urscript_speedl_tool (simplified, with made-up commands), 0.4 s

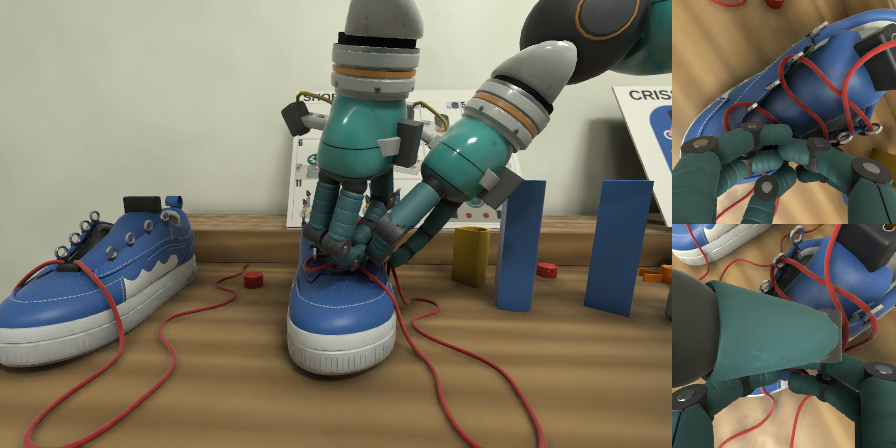R 43 85 281, -57 80 19, 47 12 88, 5, tips 0 -11 129, 12 11 130, -12 10 130. L 19 77 285, -5 92 39, 60 -29 75, 0, tips 0 4 129, 12 -2 131, -12 -8 131. Base. Head 0 10. Camera 159, 0 17 98, 100 0 0

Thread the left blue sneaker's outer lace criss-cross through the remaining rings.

right: speedl(in_tool([-0.020, 0.011, -0.025, -0.17, 0.37, 0.08]), a=5)
right: rq_move(231)
right: set_thumb([0.000, -0.009, 0.000])
right: set_index([0.000, 0.008, 0.000])
right: set_middle([0.000, 0.008, 0.000])
left: speedl(in_tool([0.007, -0.001, 0.000, 0.00, 0.24, 0.30]), a=5)
left: rq_move(255)
left: set_thumb([0.000, 0.000, 0.000])
left: set_index([0.000, 0.000, 0.000])
left: set_middle([0.000, 0.000, 0.000])
set_base([0.000, 0.000, 0.000])
set_head([0.00, 0.00])
